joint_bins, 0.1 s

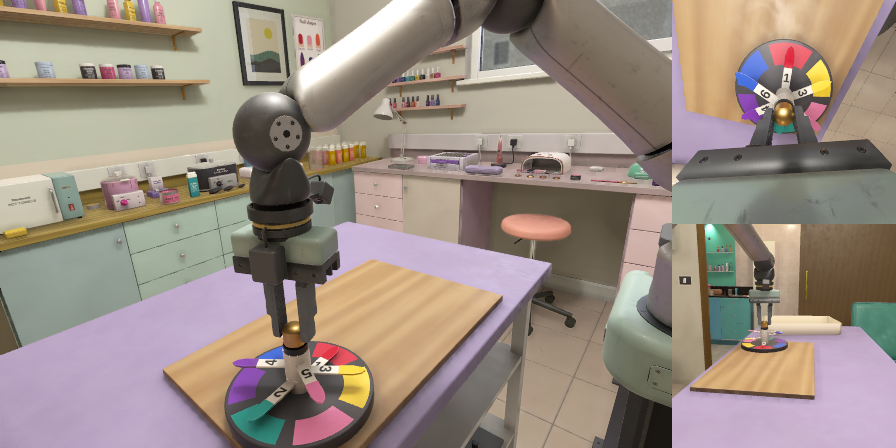R joints -103 -42 -130 94 -35 61 144, 440 -373 109, 0 0 -100, -34 94 0, 27. Torso joints 514. Camera 673 -68 351, -69 -66 -30, -68 73 -6

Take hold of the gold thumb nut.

128 128 128 128 128 128 129 0 128
